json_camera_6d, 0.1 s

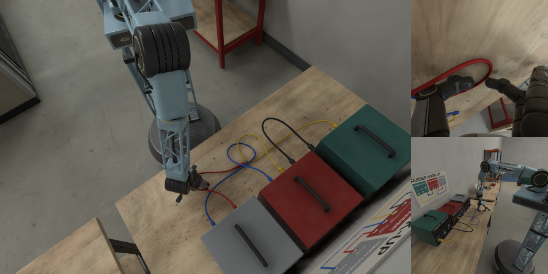R -51 190 1133, 16 11 98, -88 -44 19, 21, tips 0 -23 158, 30 117 163, 0 21 160, -30 123 159. Base. Camera 1952, -11 -46 -88
{"arm": {"position": [-0.051, 0.190, 1.133], "rotation": [-0.456, 0.889, -0.029, -0.876, -0.443, 0.190], "gripper": 0.021, "thumb": [0.000, -0.023, 0.158], "index": [0.030, 0.117, 0.163], "middle": [0.000, 0.021, 0.160], "ring": [-0.030, 0.123, 0.159]}, "base": [0.000, 0.000, 0.000]}

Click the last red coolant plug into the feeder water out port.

{"arm": {"position": [-0.051, 0.181, 1.118], "rotation": [-0.456, 0.889, -0.029, -0.876, -0.443, 0.192], "gripper": 0.022, "thumb": [0.000, -0.023, 0.158], "index": [0.030, 0.124, 0.157], "middle": [0.000, 0.021, 0.160], "ring": [-0.030, 0.124, 0.157]}, "base": [0.000, 0.000, 0.000]}
